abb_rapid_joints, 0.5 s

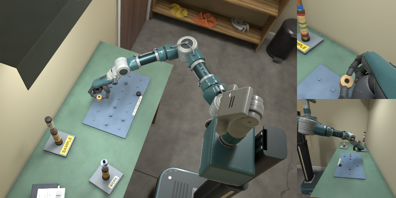R joints 89 59 -105 86 100 -31 22, 631 -228 105, -4 40 -92, 99 11 0, 13, tips 17 27 107, 17 65 108, 6 45 63, -10 43 56, -22 41 51. Torso joints 660. Camera 335 460 1332, 3 -52 -85, -97 -22 10
MoveAbsJ [88.6,59.2,-105.0,85.8,100.1,-31.3,21.8], vmax, fine, tool0;
g_MoveTo 13.2;
Set_thumb [17.3,26.9,106.8];
Set_index [17.4,65.1,108.1];
Set_middle [6.4,44.9,62.9];
Set_ring [-9.9,42.9,55.9];
Set_little [-21.7,41.5,51.0];
Set_torso [659.5];

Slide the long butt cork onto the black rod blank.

MoveAbsJ [98.9,56.7,-107.7,101.4,86.6,-36.3,45.1], vmax, fine, tool0;
g_MoveTo 0.0;
Set_thumb [17.0,31.4,104.7];
Set_index [18.4,57.3,104.8];
Set_middle [6.4,44.9,62.8];
Set_ring [-10.0,43.1,55.7];
Set_little [-21.0,40.6,51.7];
Set_torso [658.7];
